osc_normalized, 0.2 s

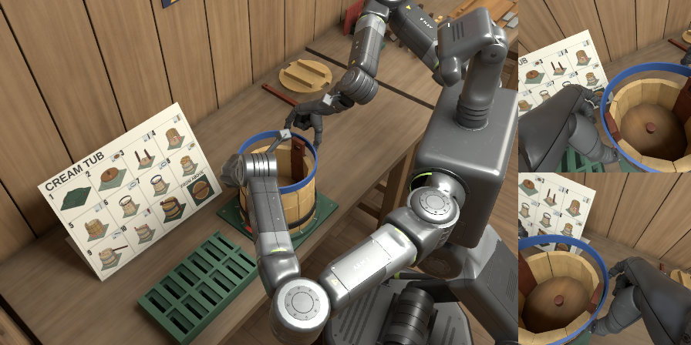R 393 -2 215, 9 34 -94, 96 -27 -1, 54, tips 12 0 124, 14 94 125, 7 44 72, -10 40 64, -22 39 58. L 444 186 217, -9 -32 -94, -96 26 1, 55, tips 12 1 124, 13 -94 125, 6 -44 71, -10 -40 64, -21 -39 58. Base. Camera 29 879 1146, 33 -58 -74, -89 -45 -4

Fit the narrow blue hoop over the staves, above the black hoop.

[-0.002, -0.002, -0.092, 0.000, 0.000, 0.000, -0.06, 0.000, 0.000, 0.000, 0.000, 0.000, 0.000, 0.002, 0.000, -0.006, 0.000, 0.000, 0.000, 0.000, 0.000, 0.000, 0.005, 0.005, -0.096, 0.000, 0.000, 0.000, -0.08, 0.005, 0.006, 0.003, 0.000, 0.000, 0.000, 0.000, 0.000, 0.000, 0.000, 0.000, 0.000, 0.000, 0.000, 0.000, 0.000, 0.000, 0.000]
